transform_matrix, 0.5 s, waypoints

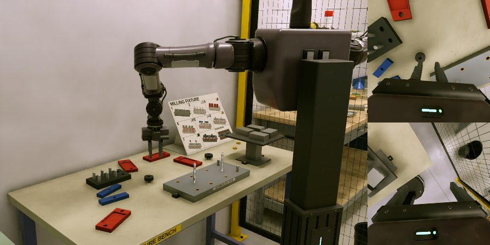R 457 -390 1111, 0 0 -100, 0 -100 0, 110. L 389 432 966, 0 -1 -100, -10 -100 1, 30. Base. Camera -1088 799 1500, 92 -31 -25, -31 -95 1
right matrix: 1.000 -0.001 0.001 0.457 -0.001 -1.000 0.003 -0.390 0.001 -0.003 -1.000 1.111; gripper: 0.110
left matrix: 0.995 -0.099 0.002 0.389 -0.099 -0.995 -0.009 0.432 0.003 0.009 -1.000 0.966; gripper: 0.030
base: 0.000 0.000 0.000

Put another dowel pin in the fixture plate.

right matrix: 1.000 -0.001 0.001 0.457 -0.001 -1.000 0.003 -0.390 0.001 -0.003 -1.000 1.112
left matrix: 0.989 0.151 -0.003 0.423 0.151 -0.989 -0.003 0.602 -0.003 0.003 -1.000 0.931
